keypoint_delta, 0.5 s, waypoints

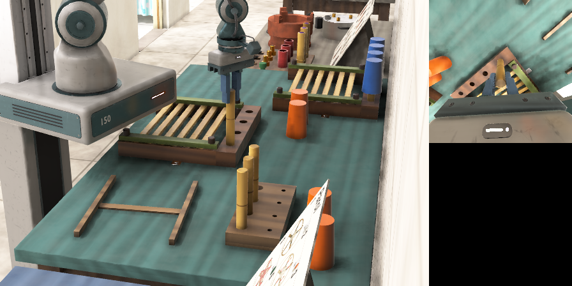R 40 594 1667, 0 100 0, -75 0 -66, 21. Base. Camera 1542, 0 40 92, 100 0 0

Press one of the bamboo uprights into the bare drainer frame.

R500533500485501487516501514
